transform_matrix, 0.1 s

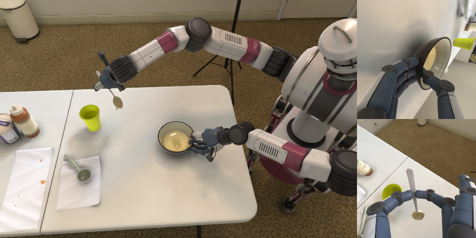R 701 -688 218, -7 -67 -74, -100 7 3, 2, tips 0 -16 130, 23 90 139, 0 4 131, -23 90 138. L 606 -311 56, 24 -66 -71, 24 -67 70, 2, tips 0 12 145, 23 -4 145, 0 -8 146, -23 -6 146. Camera 1088 12 967, -47 -39 -79, -66 75 2
right matrix: -0.036 -0.997 -0.069 0.701 -0.737 0.073 -0.672 -0.688 0.675 0.027 -0.737 0.218; gripper: 0.002; thumb: 0.000 -0.016 0.130; index: 0.023 0.090 0.139; middle: 0.000 0.004 0.131; ring: -0.023 0.090 0.138
left matrix: 0.941 0.241 0.239 0.606 0.339 -0.669 -0.662 -0.311 0.000 0.703 -0.711 0.056; gripper: 0.002; thumb: 0.000 0.012 0.145; index: 0.023 -0.004 0.145; middle: 0.000 -0.008 0.146; ring: -0.023 -0.006 0.146

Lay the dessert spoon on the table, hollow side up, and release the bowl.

right matrix: -0.061 -0.994 -0.093 0.676 -0.844 0.101 -0.527 -0.678 0.533 0.046 -0.845 0.193; gripper: 0.000; thumb: 0.000 -0.011 0.126; middle: 0.000 -0.001 0.128; ring: -0.023 0.090 0.139
left matrix: 0.941 0.239 0.241 0.606 0.339 -0.665 -0.665 -0.311 0.001 0.707 -0.707 0.057; gripper: 0.000; thumb: 0.000 -0.002 0.139; index: 0.023 0.001 0.143; middle: 0.000 0.004 0.140; ring: -0.023 -0.002 0.145
